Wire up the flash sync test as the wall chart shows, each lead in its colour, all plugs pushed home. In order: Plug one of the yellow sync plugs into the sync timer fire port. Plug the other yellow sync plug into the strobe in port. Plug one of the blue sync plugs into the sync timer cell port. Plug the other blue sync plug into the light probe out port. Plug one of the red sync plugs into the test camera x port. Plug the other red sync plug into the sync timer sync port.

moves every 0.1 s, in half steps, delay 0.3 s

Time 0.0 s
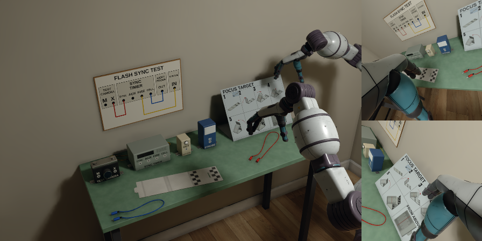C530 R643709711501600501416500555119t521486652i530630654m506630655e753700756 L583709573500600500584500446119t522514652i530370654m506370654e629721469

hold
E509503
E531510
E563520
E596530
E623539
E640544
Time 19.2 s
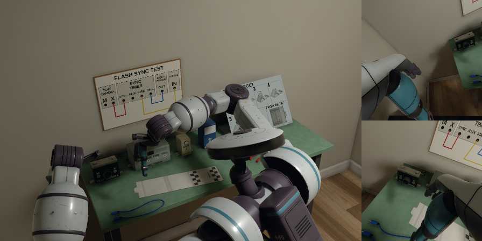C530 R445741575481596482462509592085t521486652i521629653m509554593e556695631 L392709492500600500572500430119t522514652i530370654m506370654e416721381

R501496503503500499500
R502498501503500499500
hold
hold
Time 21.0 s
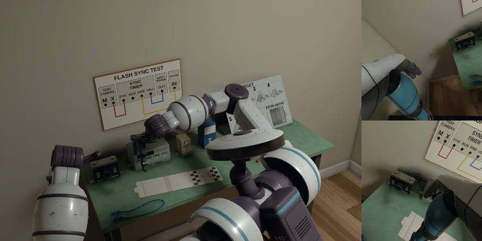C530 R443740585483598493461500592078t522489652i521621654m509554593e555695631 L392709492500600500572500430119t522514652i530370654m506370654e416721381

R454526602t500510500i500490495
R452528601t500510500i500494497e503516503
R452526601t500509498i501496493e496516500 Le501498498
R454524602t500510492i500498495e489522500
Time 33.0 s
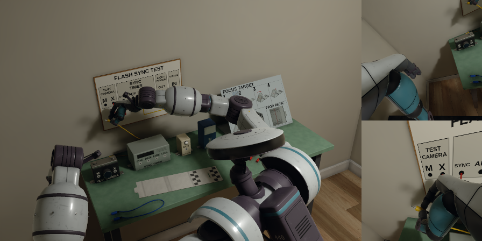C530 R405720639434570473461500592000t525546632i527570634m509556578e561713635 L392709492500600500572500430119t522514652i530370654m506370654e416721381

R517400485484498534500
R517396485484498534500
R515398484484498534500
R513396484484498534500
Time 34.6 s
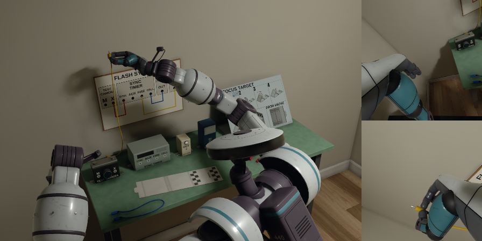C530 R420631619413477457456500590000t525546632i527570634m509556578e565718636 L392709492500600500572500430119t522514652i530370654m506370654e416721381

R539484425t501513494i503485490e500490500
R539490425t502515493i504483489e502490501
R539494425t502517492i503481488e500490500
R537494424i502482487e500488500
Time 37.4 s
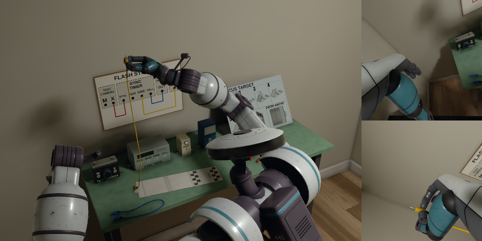C530 R444622572413474458456500590000t525545633i529570634m509557578e561710635 L392709492500600500572500430119t522514652i530370654m506370654e416721381

hold
hold
hold
hold
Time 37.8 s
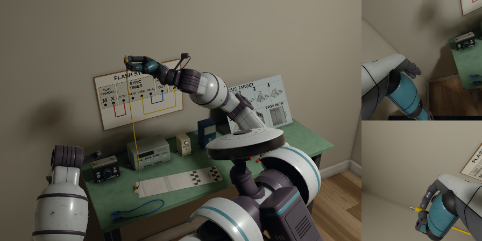C530 R444622572413474458456500590000t525545633i529570634m509557578e561710635 L392709492500600500572500430119t522514652i530370654m506370654e416721381

hold
hold
hold
hold
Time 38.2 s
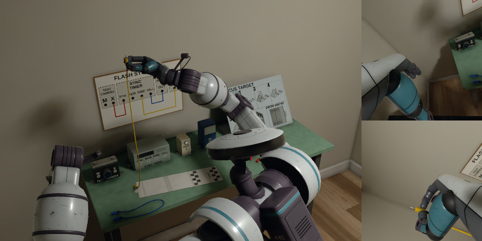C530 R444622572413474458456500590000t525545633i529570634m509557578e561710635 L392709492500600500572500430119t522514652i530370654m506370654e416721381

hold
hold
hold
hold
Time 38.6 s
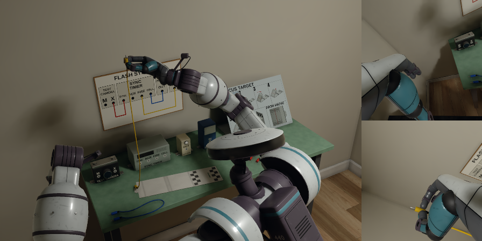C530 R444622572413474458456500590000t525545633i529570634m509557578e561710635 L392709492500600500572500430119t522514652i530370654m506370654e416721381

hold
hold
R510510508502502496500
R520522519503504493500
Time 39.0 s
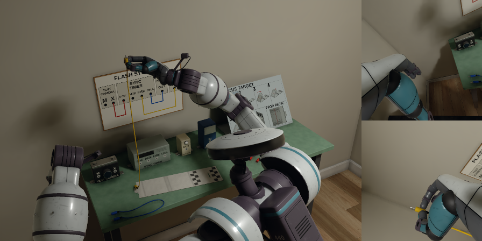C530 R444622572413474458456500590000t525545633i529570634m509557578e561710635 L392709492500600500572500430119t522514652i530370654m506370654e416721381

R536538534505508489500
R548550546507512483500
R559560552508514480500t502508497i501490494m500499500
R562566555507516477500t502510496i501488493e602500514
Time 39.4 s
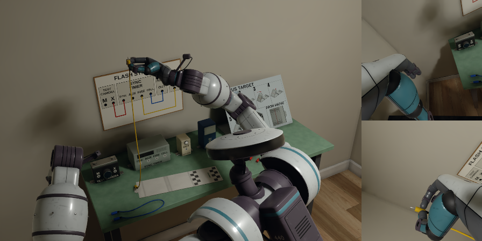C530 R446626575411477459458500591000t525545633i529570634m509557578e564711636 L392709492500600500572500430119t522514652i530370654m506370654e416721381

R562568555508518475500t503512494i502487491e602496509
R561568553507518473500t502514493i503485490e595494504
R556572549504518469500t502516493i503483489
R552572543502518468500t502517491i502482487
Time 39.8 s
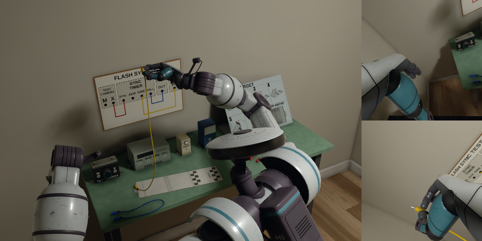C530 R459640587405492469469501595000t525545633i527570634m509556578e583712639 L392709492500600500572500430119t522514652i530370654m506370654e416721381

R548574537500518468500
R545574533499520465500
R545574533497520464500t503517492
R544574531497520464500e532484496
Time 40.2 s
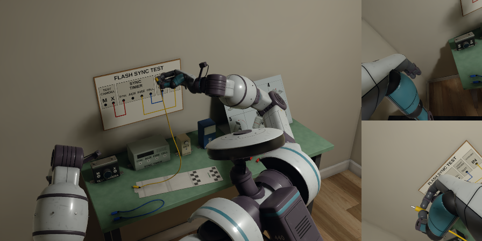C530 R471656597402513482483504598000t525546633i528570634m509556578e601712639 L392709492500600500572500430119t522514652i530370654m506370654e416721381

R543574533497520464500e522484494
R543574533495522464500e514488497
R540574529495522465500e507490499
R536576528494522467500
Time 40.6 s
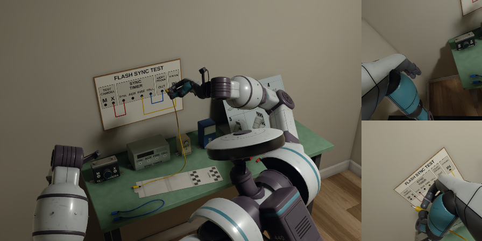C530 R481674605407536496499508600000t526546633i527570634m509556578e610710638 L392709492500600500572500430119t522514652i530370654m506370654e416722381

R530578523489522469500
R523580518485524472500e499478497 Le501500498
R517584511481524477500e507458492
R515582506478526480500e510448491
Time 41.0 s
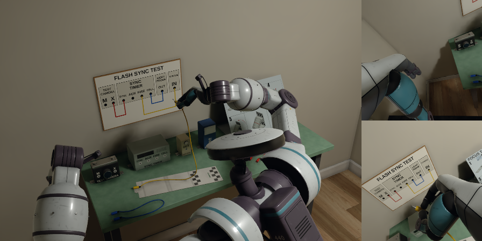C530 R490691612418557508517512598000t526546633i527570634m509556578e613709637 L392709492500600500572500430119t522514652i530370654m506370654e416721381

R512584503475526481500e499456493
R511584505475526481500e491464494
R511586505475526481500e486478498
R511586505475526481500e481482499
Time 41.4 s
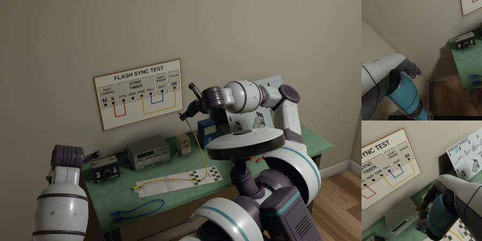C530 R494710614429570512537522590000t526546633i527570634m509556578e615703636 L392709492500600500572500430119t522514652i530370654m506370654e416721381

R504586502474526483500e478486502
R494586500476524486500e465504505
R474588494476522490500e453514509
R460590488474522494500t502515493i504483488e441506506
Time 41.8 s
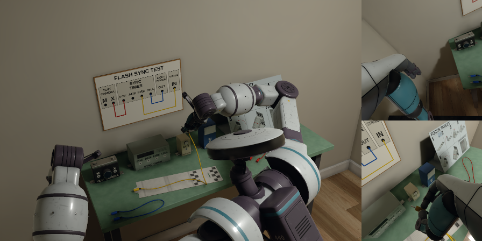C530 R497729615441580510556532576000t526546633i527570634m509556578e613697635 L392709492500600500572500430119t522514652i530370654m506370654e416721381

R447590483476522497500t502511495i503485490e437504507
R439590480476522501500t502513494i504484489e432522507
R437594479476522501500t502515493i503482487e432542509
R436588483476522501500t502516492i503481486e435542506
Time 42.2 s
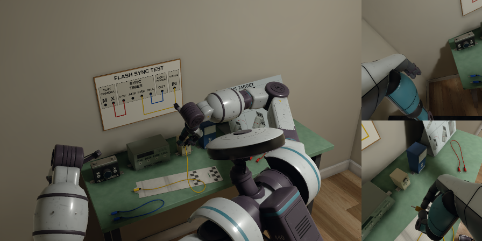C530 R491748613447584504570541558000t526546633i527570634m509556578e604699637 L392709492500600500572500430119t522514652i530370654m506370654e416721381

R440582488478518502500i504482487e441540502
R447572493482514501500e450540501
R456558502488508502500i504481487e465530501 Le503496499
R464542509495504502500e477522499
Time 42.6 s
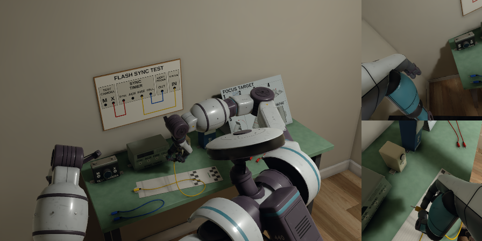C530 R477768609447585498578550537000t526546633i528570634m509556578e589705638 L392709492500600500572500430119t522514652i530370654m506370654e416721381

R474522511497502503500 Le505490493
R488518508
R493508506t502515494i504483488
R497500503502500501500t501510496i503486490m500501499
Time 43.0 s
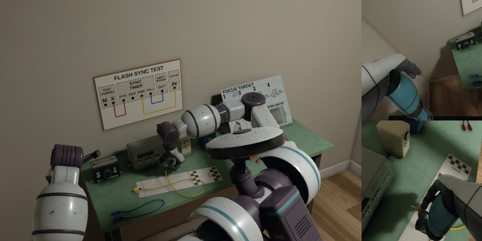C530 R468779610446584495580553529000t526546633i527570634m509556578e580711638 L392709492500600500572500430119t522514652i530370654m506370654e416720381

Rt500506498i502490493
Ri501491494
hold
Rm500499501
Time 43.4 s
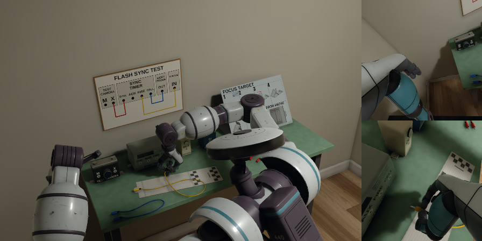C530 R467781611446584495580553528000t526545633i530570635m509556578e578713638 L392709492500600500572500430119t522514652i530370654m506370654e416721381

hold
R498500504
R493500517502500501500
R487500531506500502500
R481500546507500503500
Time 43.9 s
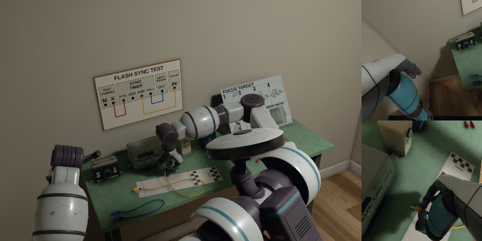C530 R467781611446584495580553528000t525545633i528570634m509556578e578713638 L392709492500600500572500430119t522514652i530370654m506370654e416721381

R478500554507502503500e498492499
R480500550507502503500
R483498541507502503500t501509497i502489493
R491502522t501511495i502487491
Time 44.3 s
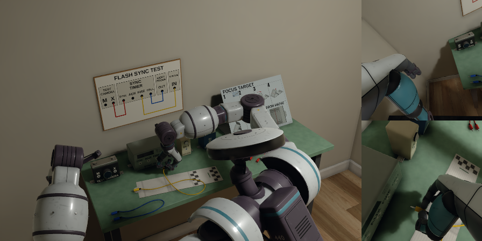C530 R464781617445583498579553530000t525545633i528570634m509556578e578714638 L392709492500600500572500430119t522514652i530370654m506370654e416721381

R497500507t501507498i501491494
Rt501506498
hold
R500500500502500501500
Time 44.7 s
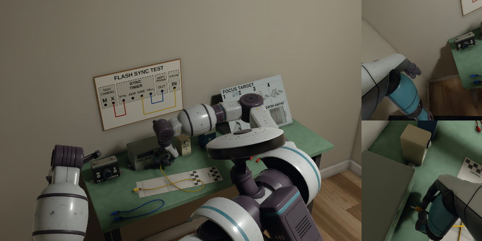C530 R461781626444583501579553531000t525545633i527570634m509556578e577713638 L392709492500600500572500430119t522514652i530370654m506370654e416721380

R497504507506498502500
R495506513507496503500
R495504513
R495502511
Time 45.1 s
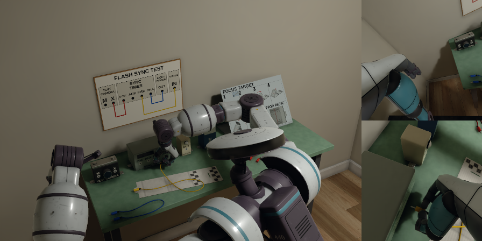C530 R461780626443582502579553532000t526545633i527570634m509556578e577713638 L392709492500600500572500430119t522514652i530370654m506370654e416721380

R494500509
R494500509
R496500509
R496500509
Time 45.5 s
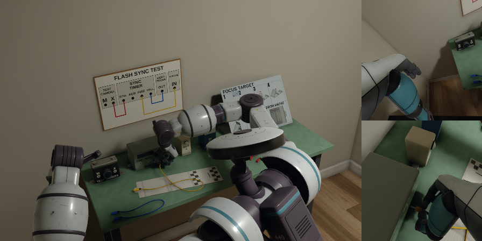C530 R460781628442582504577553535000t526545633i527570634m509556578e577713638 L392709492500600500572500430119t522514652i530370654m506370654e416721380

R497500507
R497500507t500508497i502490493
Rt501510496i503488492
Rt501512495i503486491
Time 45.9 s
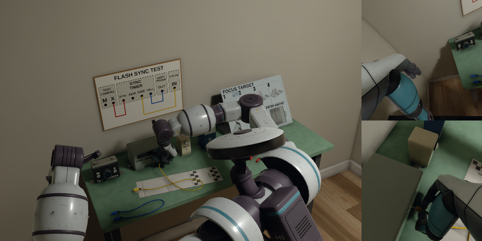C530 R459781630442582504577553535000t525545633i527570634m509556578e577713638 L392709492500600500572500430119t522514652i530370654m506370654e416721380

Rt502513494i503484489
Rt502515493i502482487
Rt503516492i502481486
hold
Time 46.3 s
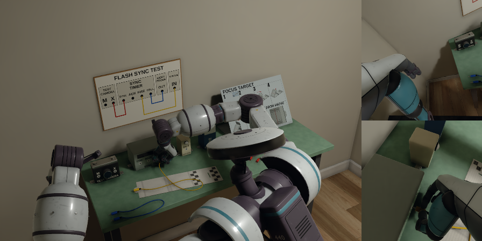C530 R459781631442582504577553535000t525546633i529570635m509556578e577713638 L392709492500600500572500430119t522514652i530370654m506370654e416721380

hold
R498500506
R496500509
R495500513
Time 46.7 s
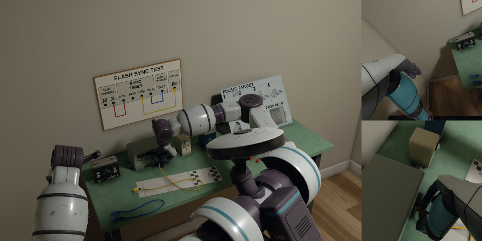C530 R458781631442582504577553535000t525546633i528570634m509556578e577713638 L392709492500600500572500430119t522514652i530370654m506370654e416721380

R495500513
R494500515
R493500517
R493500517
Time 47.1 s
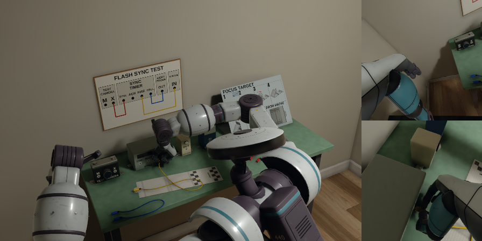C530 R458781632442582504577553535000t524546633i528570634m509556578e577714638 L392709492500600500572500430119t522514652i530370654m506370654e416721380

R494502515
R495500513
hold
R496502509t504518490i503483490
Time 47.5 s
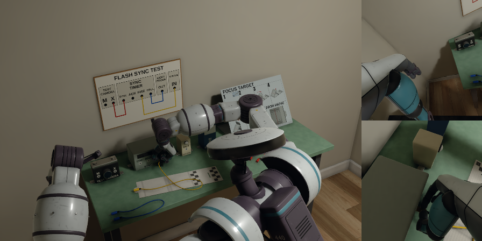C530 R457781633442582504577553535000t524546633i528570634m509556578e576714638 L392709492500600500572500430119t522514652i530370654m506370654e416721380

R498502504
hold
R498502504500500500500
hold
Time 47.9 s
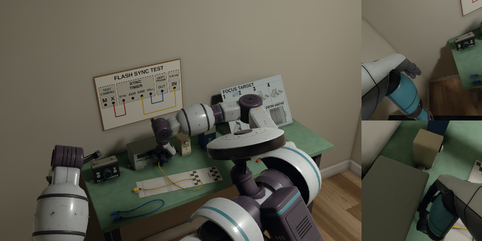C530 R457781633442582504577553535000t523546632i528570635m509556578e576714638 L392709492500600500572500430119t522514652i530370654m506370654e416721380

hold
R501504503t503513493i503487492
R502504501t501505498i501495498
Rt500499500i499500500
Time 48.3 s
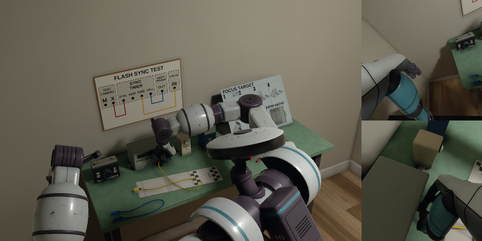C530 R457781633442581504577553535000t523546632i527570635m509556578e576714638 L392709492500600500572500430119t522514652i530370654m506370654e416721380

R499502502i499501500
R502496501t500499500
R509490499i500501500
R518482492t500497500i499503500
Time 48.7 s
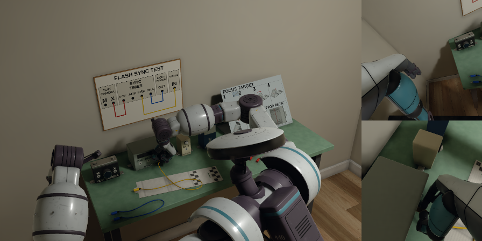C530 R457781633442581504577553535000t523545633i527571635m509556578e576714638 L392709492500600500572500430119t522514652i530370654m506370654e416721380

R525474482t500493501i499507500m500499504
R530476463t501494500m500499507e521486502
R534486443t501497500m500500507e521486502
R536492433m500500508e519488501
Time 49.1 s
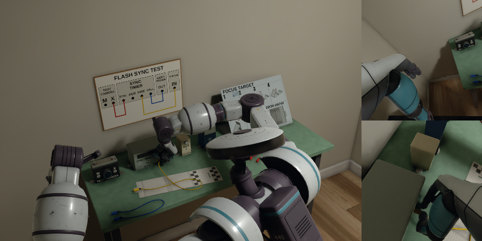C530 R460778632442581504577553535002t523542633i527574635m509555578e578713638 L392709492500600500572500430119t522514652i530370654m506370654e416721380

R533492434m500500507 Le500500500
R526496448m500500505
R518500466m500500503
R506498485
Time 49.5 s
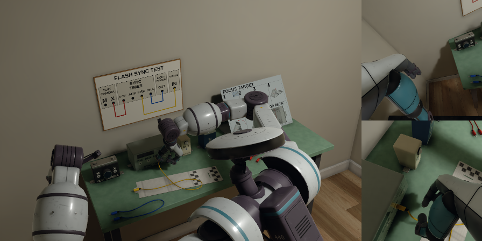C530 R467775620442581505577553535008t524538633i526578635m509554588e583710639 L392709492500600500572500430119t522514652i530370654m506370654e416721380

hold
hold
hold
R497500497502496501500t501498500i500502500
